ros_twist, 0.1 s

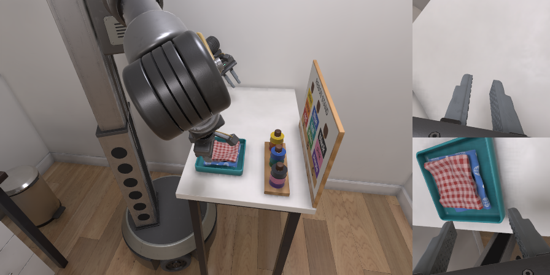R 217 -313 922, 17 42 -89, -33 -83 -45, 63. L 439 147 895, 51 -30 -80, -86 -20 -47, 23. Base. Camera 122 -893 1451, 11 77 -63, 98 -19 -6

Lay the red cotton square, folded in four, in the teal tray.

right_twist: {linear: {x: -0.065, y: -0.043, z: 0.050}, angular: {x: -0.07, y: 0.03, z: -0.02}}
right_gripper: {position: 0.068}
left_twist: {linear: {x: 0.000, y: 0.000, z: 0.000}, angular: {x: 0.00, y: 0.00, z: 0.00}}
left_gripper: {position: 0.023}
cmd_vel: {linear: {x: 0.000, y: 0.000}, angular: {z: 0.00}}
